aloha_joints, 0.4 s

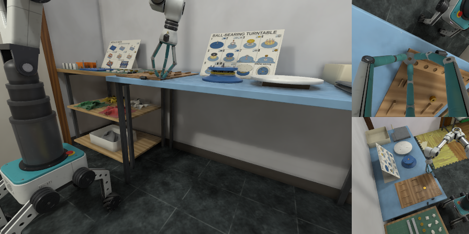R joints 102 97 -99 127 99 -79 -58, 402 -423 804, 0 25 -97, 5 97 25, 20, tips 0 -16 198, 14 8 199, -15 8 199. Torso joints 246. Base. Camera -275 -918 879, 81 49 -33, 52 -85 2
[1.777, 1.690, -1.726, 2.221, 1.732, -1.382, -1.012, 0.11, 0.000, -0.016, 0.198, 0.014, 0.008, 0.199, -0.015, 0.008, 0.199, 0.246, 0.000, 0.000, 0.000]

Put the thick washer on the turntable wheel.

[1.791, 1.695, -1.702, 2.216, 1.753, -1.415, -1.015, 0.03, 0.000, -0.006, 0.195, -0.001, 0.000, 0.193, 0.001, -0.001, 0.193, 0.246, 0.000, 0.000, 0.000]
